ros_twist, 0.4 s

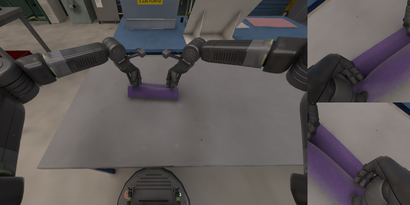R 559 -89 55, -39 15 -91, 91 19 -36, 22, tips 15 29 124, 21 66 126, 4 66 125, -13 66 122, -28 68 109. L 565 87 55, -39 -15 -91, -91 19 36, 23, tips 15 -28 124, 21 -67 125, 4 -67 125, -13 -67 121, -28 -69 110. Base. Head 0 46. Camera 139 0 481, 60 0 -80, 0 -100 0

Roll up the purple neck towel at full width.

right_twist: {linear: {x: -0.014, y: 0.000, z: 0.004}, angular: {x: 0.00, y: 0.04, z: 0.00}}
right_gripper: {position: 0.036}
right_thumb: {thumb_x: 0.000, thumb_y: -0.014, thumb_z: -0.001}
right_index: {index_x: 0.000, index_y: 0.014, index_z: 0.000}
right_middle: {middle_x: 0.000, middle_y: 0.015, middle_z: 0.000}
right_ring: {ring_x: 0.000, ring_y: 0.014, ring_z: 0.000}
right_little: {little_x: 0.001, little_y: 0.016, little_z: 0.000}
left_twist: {linear: {x: -0.012, y: -0.002, z: 0.004}, angular: {x: 0.00, y: 0.04, z: 0.00}}
left_gripper: {position: 0.037}
left_thumb: {thumb_x: 0.000, thumb_y: 0.011, thumb_z: 0.000}
left_index: {index_x: 0.000, index_y: -0.009, index_z: 0.000}
left_middle: {middle_x: 0.000, middle_y: -0.010, middle_z: 0.000}
left_ring: {ring_x: 0.000, ring_y: -0.011, ring_z: 0.000}
left_little: {little_x: 0.000, little_y: -0.011, little_z: -0.002}
cmd_vel: {linear: {x: 0.000, y: 0.000}, angular: {z: 0.000}}
head: {pan: 0.00, tilt: 0.00}
